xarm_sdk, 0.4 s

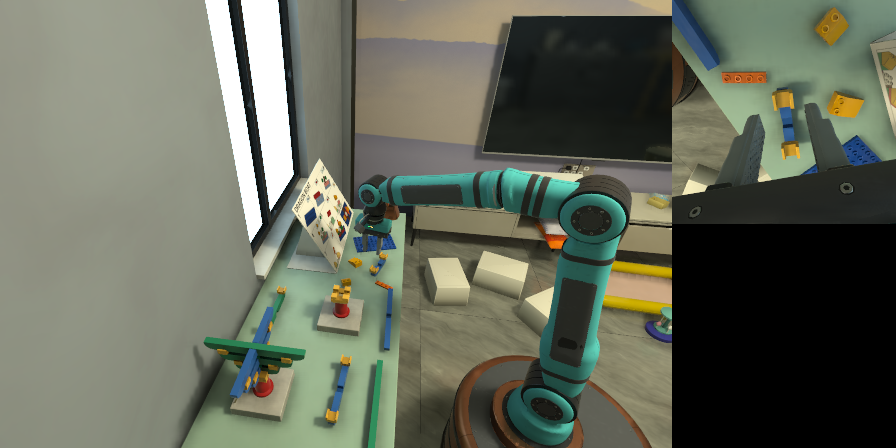R 650 -202 878, 0 1 -100, 99 -11 0, 36. Camera 467 758 1639, 25 -79 -56, -95 -30 -2
arm.set_servo_cartesian([650.5, -201.6, 878.3, 179.9, -0.6, 83.4])
arm.set_gripper_position(281)

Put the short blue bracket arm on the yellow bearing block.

arm.set_servo_cartesian([632.2, -275.5, 823.5, 180.0, 0.0, 78.6])
